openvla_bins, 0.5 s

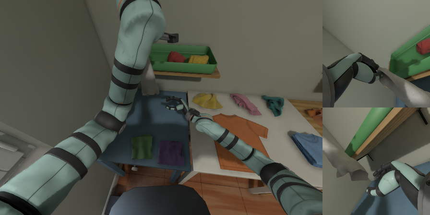R 35 -23 565, -99 -5 10, 10 -80 59, 35, tips 13 15 104, 18 63 105, 3 64 105. L -76 -217 383, -15 22 96, 27 95 -17, 0, tips 14 -35 103, 19 -47 105, 4 -46 104. Base. Head -3 41. Camera 1354, 1 -65 -76

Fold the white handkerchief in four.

121 122 134 119 96 156 111 128 128 128 128 128 128 128 128 128 129 119 119 130 128 128 1 128 128 128 128 128 128 128 128 128 128 128 128 128 128
